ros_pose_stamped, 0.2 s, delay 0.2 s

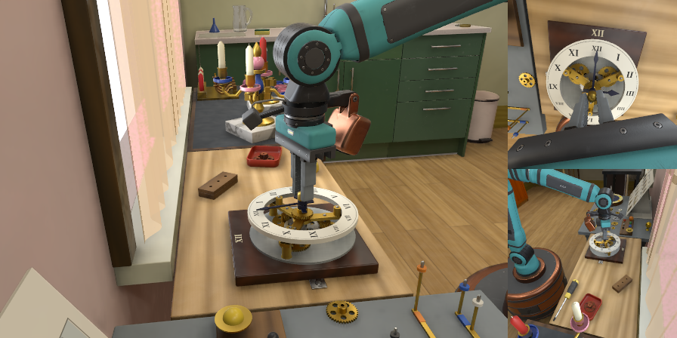R 638 263 104, 0 0 -100, 64 -77 0, 17. Camera 548 897 417, 24 -89 -39, -97 -25 -3
pose: {position: {x: 0.6379, y: 0.2630, z: 0.1043}, orientation: {x: -0.940, y: -0.341, z: 0.000, w: 0.000}}
gripper: {position: 0.0165}

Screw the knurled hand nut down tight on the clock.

pose: {position: {x: 0.6382, y: 0.2631, z: 0.1033}, orientation: {x: -0.941, y: -0.338, z: 0.001, w: 0.000}}
gripper: {position: 0.0285}
